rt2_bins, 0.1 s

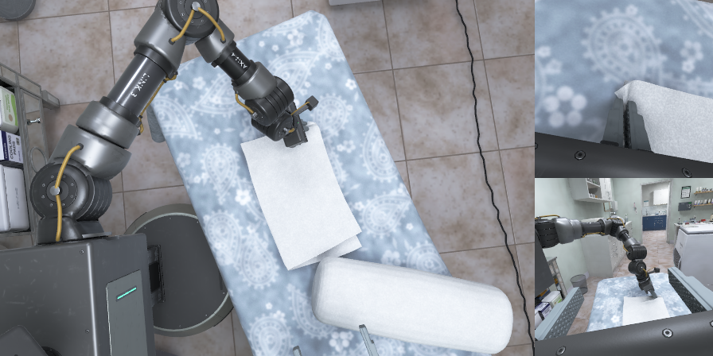R 479 -46 1175, -23 97 -7, 96 24 14, 110. L 524 417 804, 45 9 -89, 21 -98 1, 4. Camera 393 186 1872, 1 9 -100, 99 -11 0

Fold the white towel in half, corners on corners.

0 128 128 128 128 128 128 0 127 126 133 128 128 126 246
